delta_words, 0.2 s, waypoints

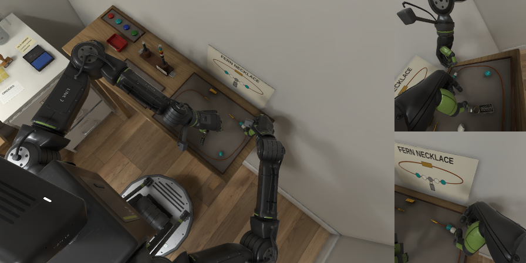R 196 851 295, -40 88 26, 65 6 76, 6, tips 18 32 106, 18 62 108, 6 43 74, -10 40 66, -21 39 59. L 52 851 277, 13 99 8, -99 14 -3, 14, tips 15 -27 125, 15 -68 126, 6 -43 74, -10 -40 66, -21 -39 59. Base. Camera 1795, -1 95 30, 100 1 0

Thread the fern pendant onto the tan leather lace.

R right 0 open 1t500500500i500500500m500500500r500500500l500500500 L left 19 down 1 near 6 tipaway 6 cw 7 tipleft 3 close 1t500500500i500500500m500500500r500500500l500500500 B500500500
